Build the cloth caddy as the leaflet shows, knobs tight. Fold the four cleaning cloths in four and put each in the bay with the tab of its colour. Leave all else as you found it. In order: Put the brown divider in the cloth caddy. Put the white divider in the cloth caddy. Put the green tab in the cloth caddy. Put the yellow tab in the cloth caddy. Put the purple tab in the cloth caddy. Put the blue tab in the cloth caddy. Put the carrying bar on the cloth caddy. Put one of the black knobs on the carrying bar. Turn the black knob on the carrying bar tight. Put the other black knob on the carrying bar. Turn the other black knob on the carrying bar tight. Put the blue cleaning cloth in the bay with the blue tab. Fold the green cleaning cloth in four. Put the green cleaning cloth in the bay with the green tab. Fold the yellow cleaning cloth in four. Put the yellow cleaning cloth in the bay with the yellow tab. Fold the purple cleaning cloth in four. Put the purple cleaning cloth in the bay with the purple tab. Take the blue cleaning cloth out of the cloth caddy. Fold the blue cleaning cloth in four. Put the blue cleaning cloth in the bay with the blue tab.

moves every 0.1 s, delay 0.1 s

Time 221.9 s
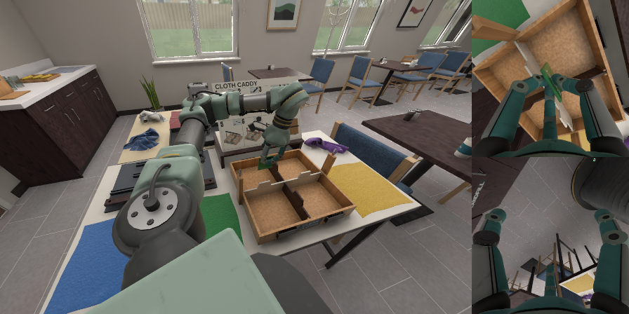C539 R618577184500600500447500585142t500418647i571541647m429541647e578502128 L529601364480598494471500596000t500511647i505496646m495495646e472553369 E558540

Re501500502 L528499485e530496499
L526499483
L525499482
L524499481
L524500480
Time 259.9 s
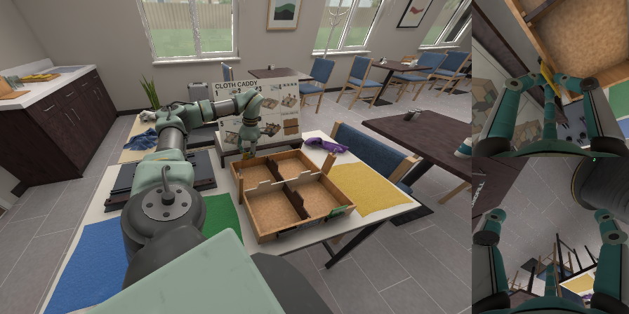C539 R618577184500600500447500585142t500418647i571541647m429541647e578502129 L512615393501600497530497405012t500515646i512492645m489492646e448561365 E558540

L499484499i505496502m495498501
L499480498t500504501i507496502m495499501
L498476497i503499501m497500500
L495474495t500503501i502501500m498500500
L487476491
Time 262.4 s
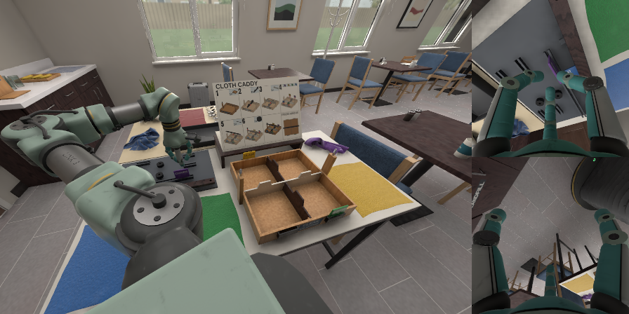C539 R619577185500600500447500585142t500418647i571541647m429541647e579502129 L441609373500600500529500404025t500521647i518489647m482490647e394550322 E558540

L492514497
L495509498
hold
hold
hold
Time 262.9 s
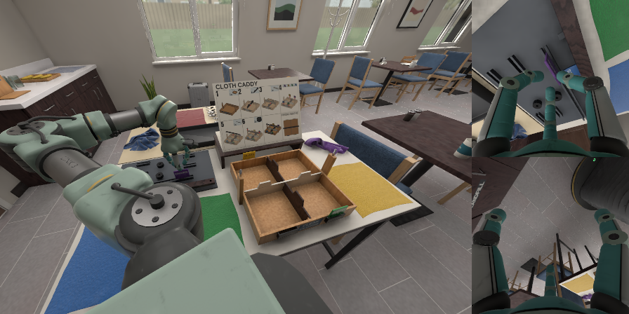C539 R619577185500600500447500585142t500418647i571541647m429541647e579502129 L439614373500600500529500404025t500521647i518489647m482490647e393552320 E558540

hold
L499501499
L499504498
L499507497
L499510497
L499512497
L499514498
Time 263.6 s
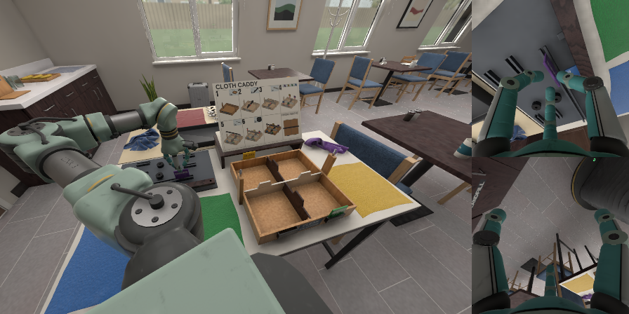C539 R619577185500600500447500585142t500418647i571541647m429541647e579502129 L439616373500600500529500404025t500521647i518489647m482490647e392552320 E558540

L499514498
L499514499
L499511499e500509501
L499509499e500507500
hold
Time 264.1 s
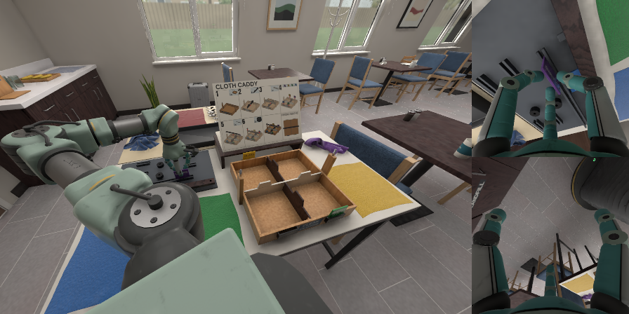C539 R619577185500600500447500585142t500418647i571541647m429541647e579502129 L439622372500600500529500404025t500521647i518489647m482490647e392555320 E558540

hold
hold
hold
Lt500495500i496503500m504502500
Li495503500m505503500
Lt500494500
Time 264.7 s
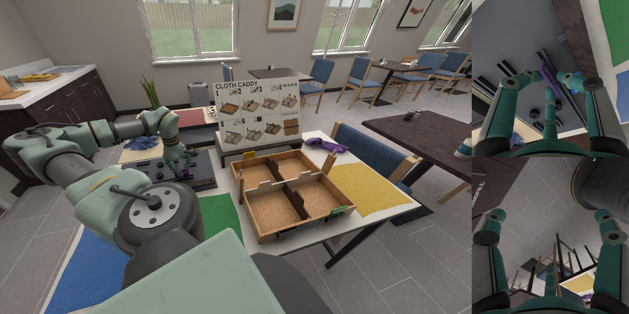C539 R619577185500600500447500585142t500418647i571541647m429541647e579502129 L439623372500600500529500404021t500518647i516491647m484491647e392555320 E558540

Lt500494500i495503500m505503500
Lt500495500i495503500m505503500
Lt500494500i495503500m505503500
Lt500499499m506503499
Lt500500499i499501499m506504499
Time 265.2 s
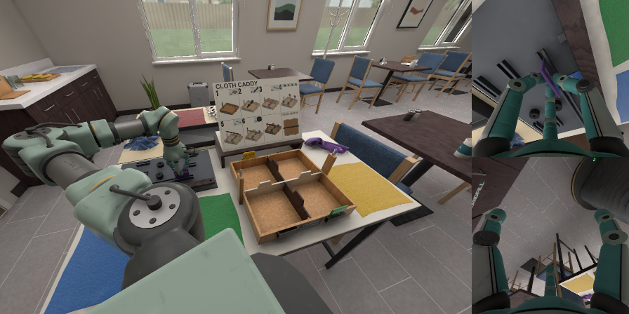C539 R619577185500600500447500585142t500418647i571541647m429541647e579502129 L439622372500600500529500404008t500512648i510494648m490494648e392555320 E558540

Lt500496498i497502498m503503498
Lt500487495i488508493m510507494
Lt500479490i480513486m518512486
Lt500476485i475516480m524516479
Lt500477486i477516481
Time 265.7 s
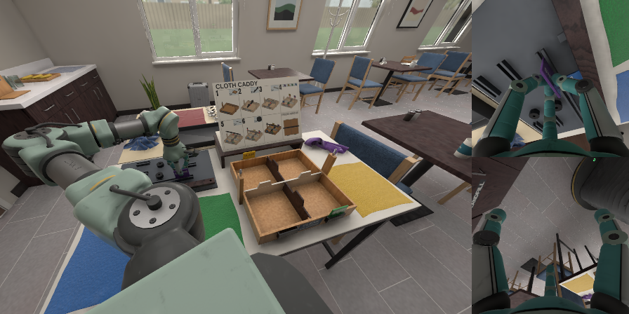C539 R619577185500600500447500585142t500418647i571541647m429541647e579502129 L439623372500600500529500404001t500510647i506495646m494494646e392555320 E558540

Li478516482m522517481
Lt500478487
Li479517482
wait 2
L499497499
L499495499
L499491499
L500488499t500478486i480517482m521518481
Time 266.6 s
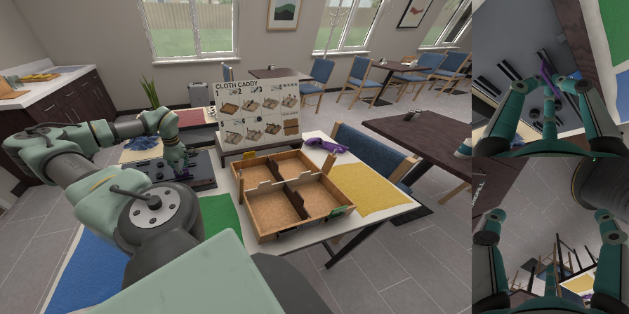C539 R619577185500600500447500585142t500418647i571541647m429541647e579502129 L439622372500600500529500404001t500510647i506495646m495495646e392555320 E558540

L500484499
L501480499
L502477499
L503474499e500492500
L503472499i481518483m520518481e501491501
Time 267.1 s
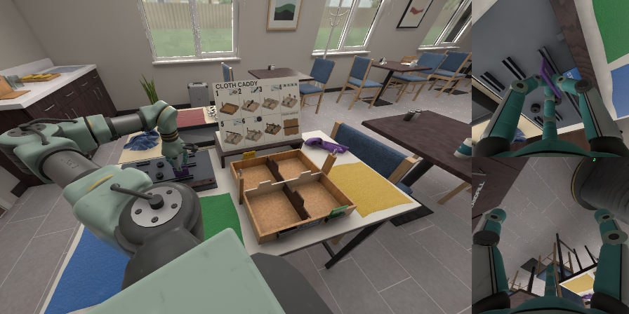C539 R619577185500600500447500585142t500418647i571541647m429541647e579502129 L439617372500600500529500404001t500510647i506495645m495495646e392552320 E558540

L504471499e502493503
L505472498e504490505
L508474498e504492506
L513480498e505493508
L518485498e507497512
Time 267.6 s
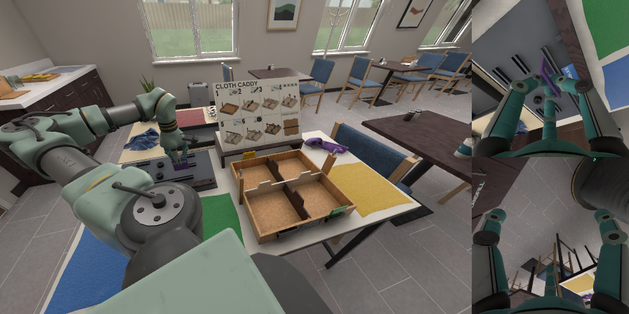C539 R619577185500600500447500585142t500418647i571541647m429541647e579502129 L441606372500600500529500404000t500510647i506495646m495495646e393549321 E558540

L523490497
L527493497t500477485i482518484m519519482
L529495497
L530496497
L530496497
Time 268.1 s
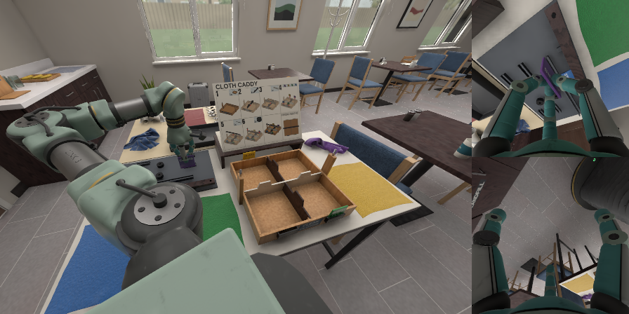C539 R619577185500600500447500585142t500418647i571541647m429541647e579502129 L449603371500600500529500404000t500510647i506495646m494495646e396549326 E558540

L530496497
L530496497
L529496497
L529497497e518505522
L530497497e518506522
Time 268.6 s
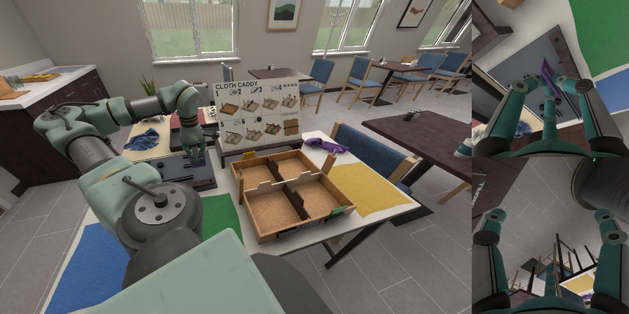C539 R619577185500600500447500585142t500418647i571541647m429541647e579502129 L462602371500600500529500404000t500510647i506496646m494496646e402549335 E558540

L530497497t500476485i483518485m518519483e520508523
L530496498
L530496500
L529497502
L529497504
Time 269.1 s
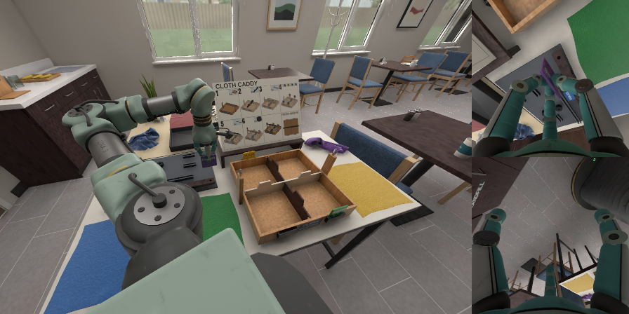C539 R618577185500600500447500585142t500418647i571541647m429541647e579502129 L473601370500600500529500404000t500510647i506496646m494496646e410551343 E558540

L529498505
L529498505
L530498506i484518485m517519483
L529498506
L530498506
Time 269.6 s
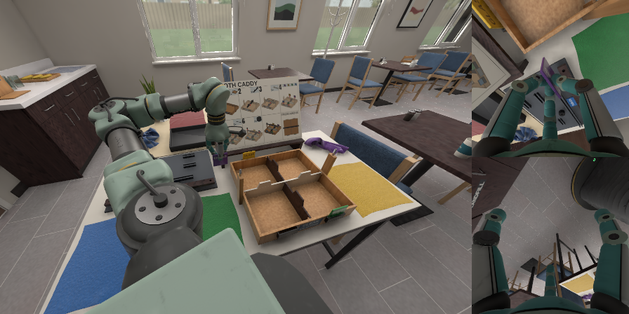C539 R618577184500600500447500585142t500418647i571541647m429541647e579502129 L484601373500600500529500404001t500510647i506496646m494496646e419552351 E558540

L529497506
L529497506t500476484i485519486m517519484
L529497506
L529498506
L529498505
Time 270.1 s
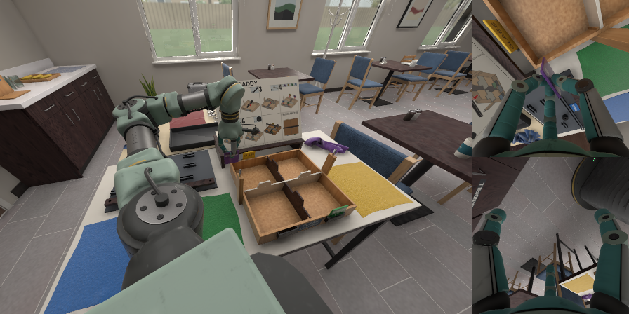C541 R621572183500600500447500585142t500418647i571541647m429541647e581497127 L497596373500600500529500404001t500510647i506496646m494496646e432549356 E558540

L530498506
L530498505
L530498506
L529498506t500475484i486519486m516519484
L529497507
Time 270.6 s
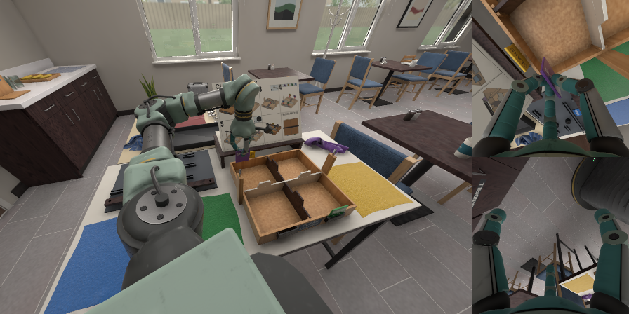C541 R621572183500600500447500585142t500418647i571541647m429541647e581497127 L507595376500600500529500404001t500511647i506496646m494496646e440551360 E558540

L528497508
L528498508
L528498509
L528499509i486519487m515520485
L528499510501500500500
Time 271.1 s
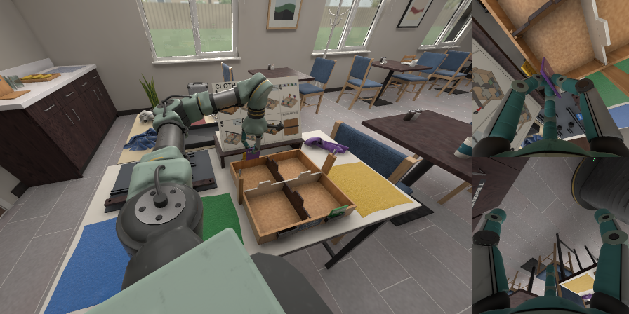C541 R621572183500600500447500585142t500418647i571541647m429541647e581497127 L519595379500600500529500404001t500510647i506496646m494496646e454552364 E558540

L528499511
L528498511
L528498511
L527498510
L527499511i487519487m515520485
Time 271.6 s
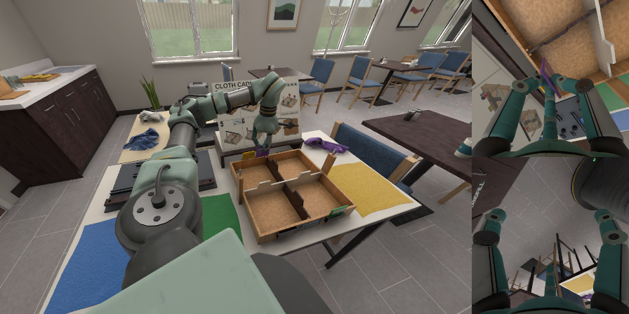C541 R621572183500600500447500585142t500418647i571541647m429541647e581497127 L529595383500600500529500404001t500511647i506496646m494496646e463552366 E558540

L527499511
L527499511
L528498511
L528498511
L527499512
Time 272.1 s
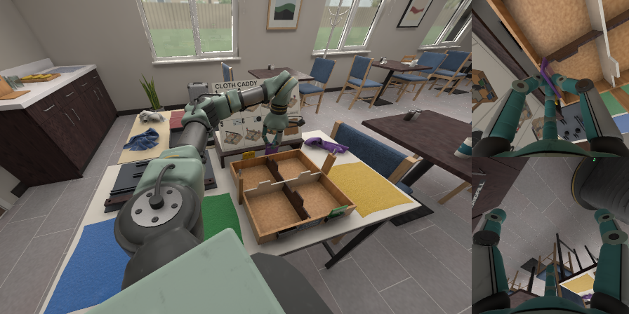C541 R621572183500600500447500585142t500418647i571541647m429541647e581497127 L539595388500600500529500404001t500511647i506496646m494496646e474552367 E558540

L525500514
L522502517
L520503519
L518505521
L516506522
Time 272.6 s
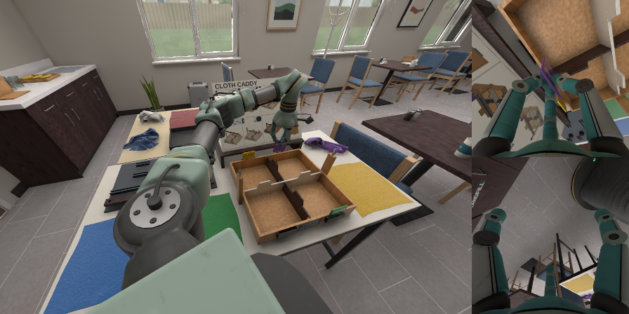C539 R618577184500600500447500585142t500418647i571541647m429541647e578502128 L548601396500600500529500404001t500511647i506496646m494496646e485555368 E558540

L515506522
L514507521
L512508517t500474483i488519488m514520485
L509509513
L505510509
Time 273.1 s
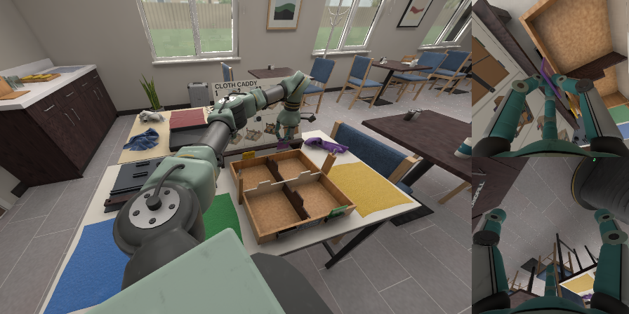C541 R621572183500600500447500585142t500418647i571541647m429541647e581497127 L555599403500600500529500404001t500511647i506496646m494496646e497550364 E558540

L503510506
L501509504
L501507502
hold
hold
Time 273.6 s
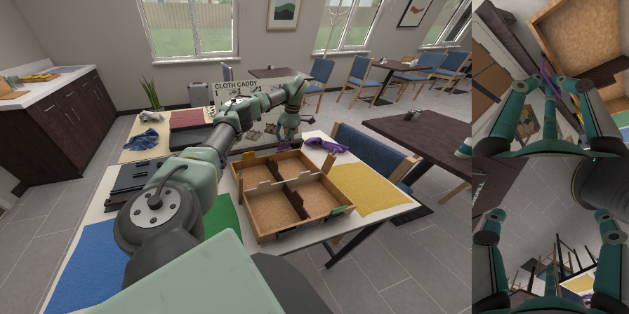C541 R621572183500600500447500585142t500418647i571541647m429541647e580497127 L557603405500600500529501404001t500511647i506496646m494496646e500552363 E558540

L499500499500499500500
L499499499
hold
hold
hold
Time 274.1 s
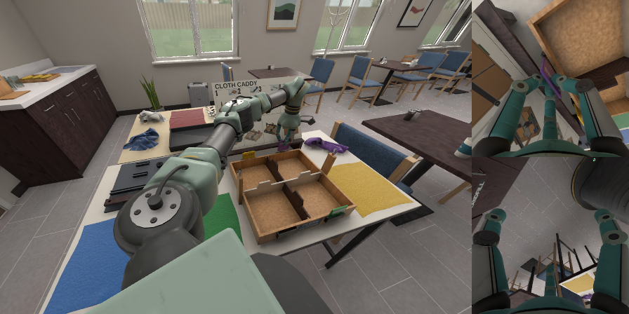C539 R618577184500600500447500585142t500418647i571541647m429541647e578502128 L555608407500600500530500404001t500511647i506496646m494496646e498557365 E558540

L499499499499500499500
L498500499498500499500
L498501499498500498500
L498501499498499498500
L498501499
L498500499499499499500
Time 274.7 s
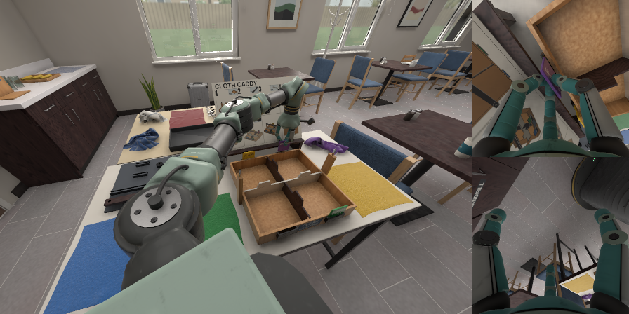C539 R618577184500600500447500585142t500418647i571541647m429541647e578502128 L555609407502600498530498405001t500511647i506496646m494496646e498557365 E558540

L498500499
hold
hold
hold
hold
L498499499
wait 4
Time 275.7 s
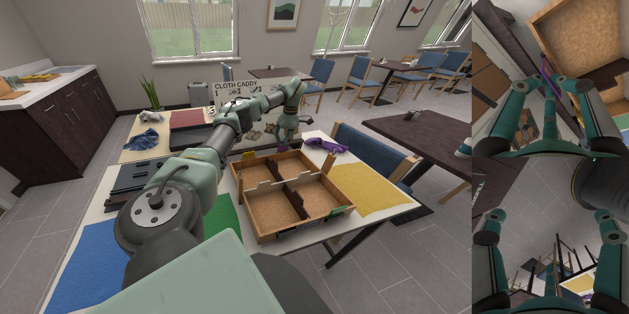C539 R618577184500600500447500585142t500418647i571541647m429541647e578502128 L555609407502600498530497405001t500511647i506496646m494496646e498558365 E558540

L499499498
L499501499
L499502499
L499503499t500473482m513520486
L499503499
L499503499
L499503499
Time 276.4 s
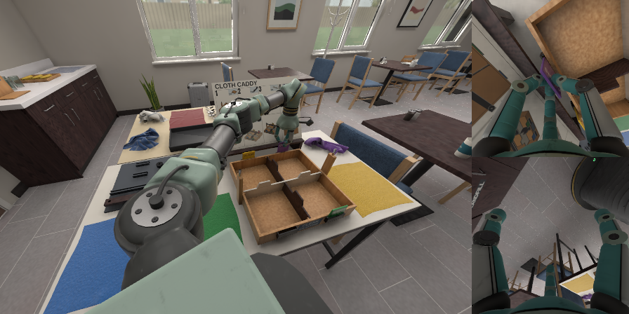C541 R621572183500600500447500585142t500418647i571541647m429541647e580497127 L557606405502600498531497405001t500510647i506496646m494496646e500553363 E558540

L499502499
L499502499
hold
hold
hold
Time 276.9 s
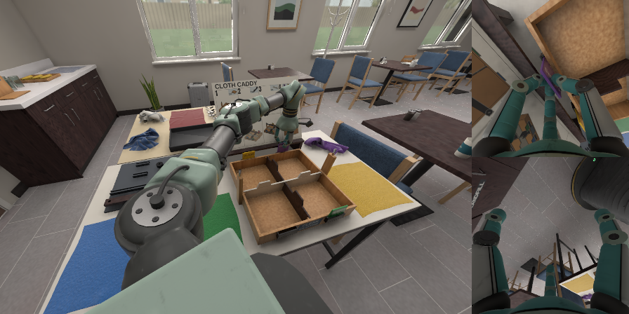C539 R618577184500600500447500585142t500418647i571541647m429541647e578502128 L555612407502600498530497405001t500510647i506496646m494496646e498559365 E558540

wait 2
L499499499
L499501499
L499502499
L499503499
L499503499
L499504499
L499504499
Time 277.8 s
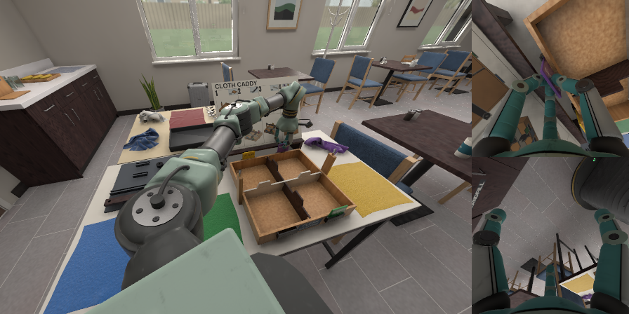C539 R618577184500600500447500585142t500418647i571541647m429541647e578502128 L555613407502600498530497405001t500510647i506496646m494496646e498560365 E558540

L499504499
L499503499
L498502499
hold
L498500499
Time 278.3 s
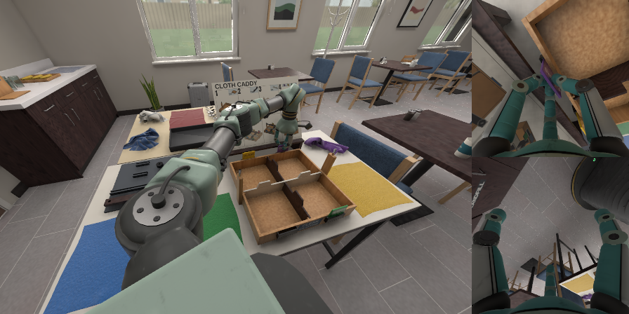C539 R618577184500600500447500585142t500418647i571541647m429541647e578502128 L555615407502600498530497405001t500511647i506496646m494496646e497561365 E558540

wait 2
L499500499
L499501499
L499502499
L499503499
hold
L498503500
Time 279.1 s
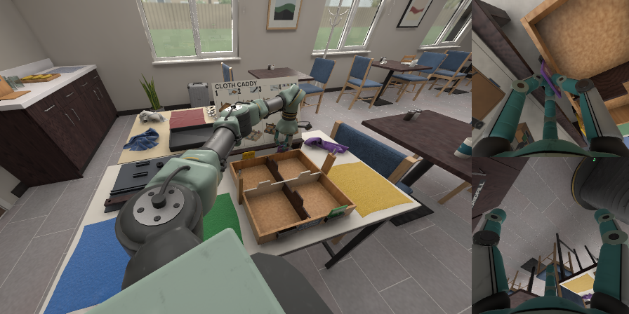C539 R618577184500600500447500585142t500418647i571541647m429541647e578502128 L555616407502600498530497405001t500511647i506496646m494496646e497561365 E558540

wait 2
L498500500t500479487i489510492m513512491
L498498500t500492496i497505497m504505497
Lt500501500i501500500m499500500
L498498500t500502500i502499500m498499500
Lt500502500i503498500m497499500
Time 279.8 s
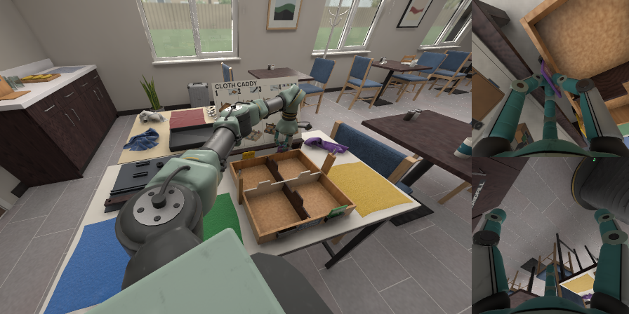C539 R618577184500600500447500585142t500418647i571541647m429541647e578502128 L555616407502600498530497405003t500513647i507496646m493495646e497561366 E558540

Lt500503499i504497500m496498500
L499498500t500504499i508496501m493496500
Li509495501m492495500
Lt500501500i509494502m492495501
Li508494502m492495502
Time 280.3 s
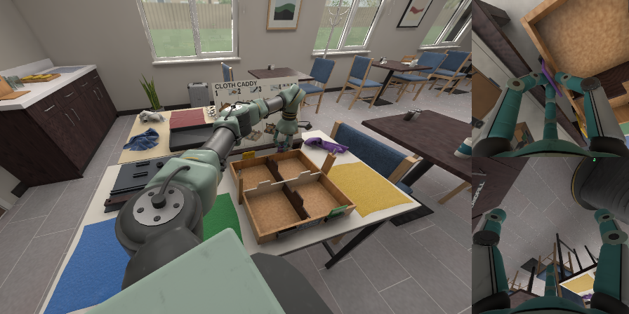C539 R618577184500600500447500585142t500418647i571541647m429541647e578502128 L555615406502600498530497405014t500518647i513494645m488494645e497561365 E558540

Lt500499500i506494502m494495502
L498500500i505494502
Lm496496502
Li504495503m497496502
Li503495503m498496502
hold
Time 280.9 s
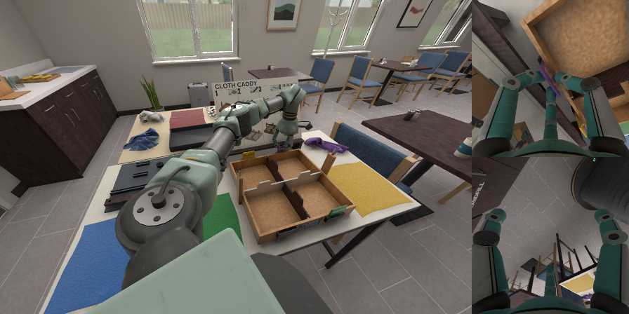C539 R618577184500600500447500585142t500418647i571541647m429541647e578502129 L555615406502600498530497405021t500517647i517492646m483491647e497561366 E558540

Li502495502m499497501
Lm500497501
Lm501497501
Li501495502
Lm502497501
L498499502i500495501
L498498502
L498495501m502498500
L498491501m502497499
L498486501i500494500
L498482500t500502500i501494500m500498499
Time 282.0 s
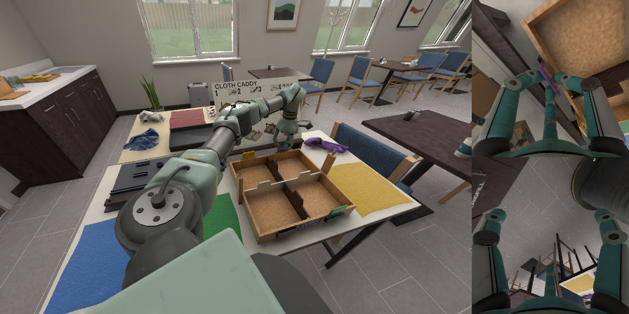C539 R618577184500600500447500585142t500418647i571541647m429541647e578502128 L555614406502600497530497405020t500517647i516490647m485490647e497560366 E558540

L498478499m498500500
L497475496t500504500i503498500m496500500
L494474491500498500500i502503499m497501500
L489475486500496500500t500504500i503503499m496499500
L482478478501491501500t500504500i503501500m496499500
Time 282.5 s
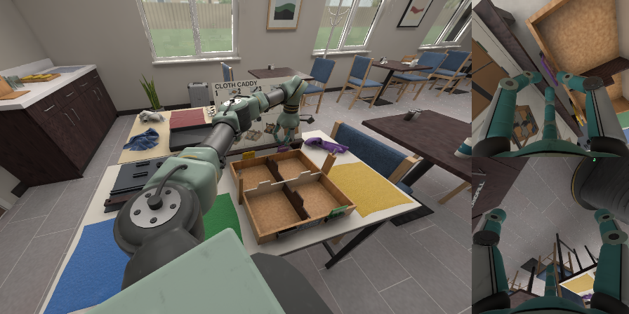C541 R621572183500600500447500585142t500418647i571541647m429541647e580497127 L556601404502600498531497405027t500521647i518487647m482489647e497550364 E558540

L475482471501487501500i503499500m496498500
L471486467501485502500t500504500i504498500m496498500
L471488467501484502500m497498500
L474491471501487502500t500503500i503499500m497499500
L480492476501490501500
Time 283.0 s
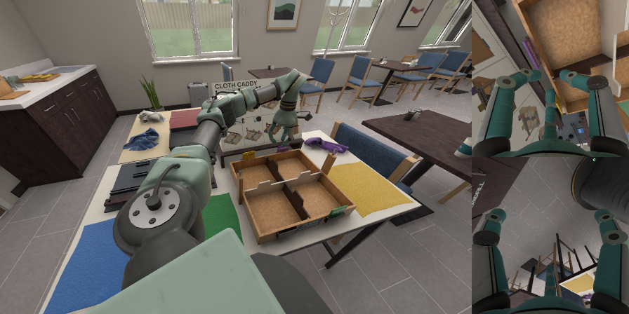C541 R620572183500600500447500585142t500418647i571541647m429541647e581497127 L547595393500600500547500412037t500527647i523486647m477487647e482550367 E558540

L486495484
hold
hold
hold
hold
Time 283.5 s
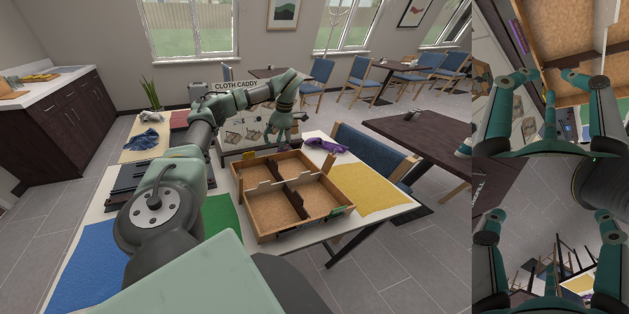C539 R618577184500600500447500585142t500418647i571541647m429541647e578502128 L541599390500600500552500415040t500528647i524486647m476486647e476555369 E558540

hold
hold
L495498498500497500500m500499500
L491498496500494500500t500502500i502499500m499499500
L484499494500488500500
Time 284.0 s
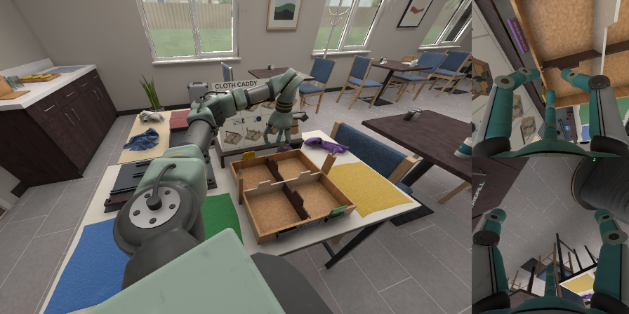C539 R618577184500600500447500585142t500418647i571541647m429541647e578502128 L540598390500600500554500416041t500528647i524486647m475486647e475555369 E558540

L479499492500484500500t500503500i503498500m497498500
L474499491500480500500
L470498490500477500500t500503500i503498500m497498500
L468498489500475500500
L467499488500474500500t500503500i503498500m497498500
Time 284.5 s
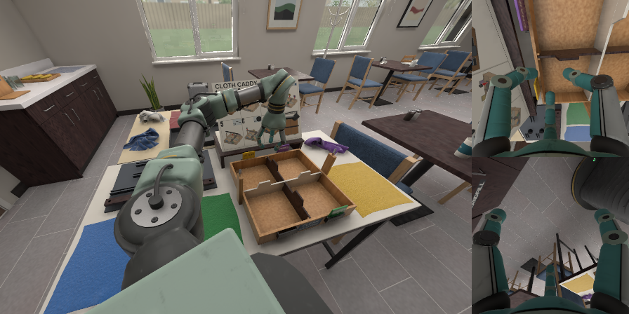C541 R621572183500600500447500584142t500418647i571541647m429541647e581497127 L535594386500600500571500430048t500532647i528484647m472484647e470551367 E558540

L466499488500474500500i502499500
L466499488500474500500t500503500i503499500m497498500
L466498488500474500500i502499500
L466498488500474500500t500503500i503498500m497499500
L466498489500474500500
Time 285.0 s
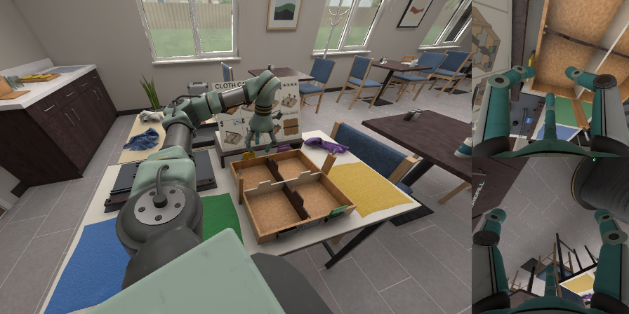C541 R621572183500600500447500584142t500418647i571541647m429541647e581497127 L522594381500600500590500457056t500536647i531482647m469482647e457552365 E558540

L466499488500474500500t500503500i503498500m497499500
L466499488500474500500
L466499488500474500500t500503500i503499500m497498500
L466499488500474500500t500503500i502499500
L466499489499474500500t500504500i503498500m497498500
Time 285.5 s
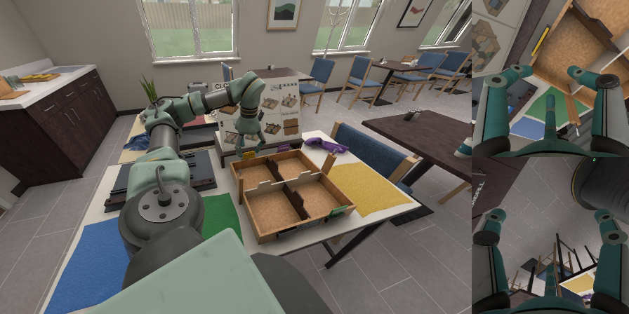C541 R621572183500600500447500584142t500418647i571541647m429541647e581497127 L509594377500600500600500494065t500540647i535480647m465480647e442552361 E558540

L466499489499474500500
L466499489500474500500
L466500490500474500500t500501500
L466500491500475500500t500501500i501499500m499499500
L466501492500475500500
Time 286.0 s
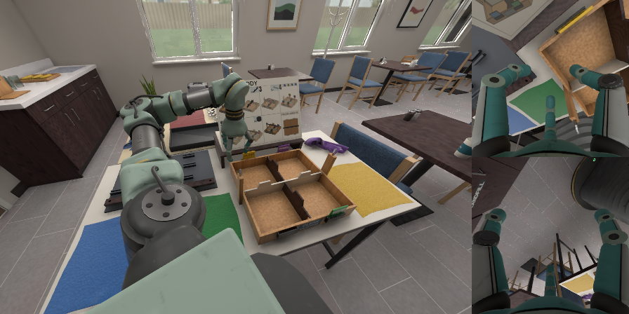C541 R621572183500600500447500584142t500418647i571541647m429541647e581497127 L497594374500600500597500524070t500543647i537478647m463479647e432549356 E558540

L466502493500474500500t500502500i502499500m498499500
L466502493500474500500
L466502493500474500500m498499500
L466502493500474500500t500501500
L466502493500474500500t500501500i501499500
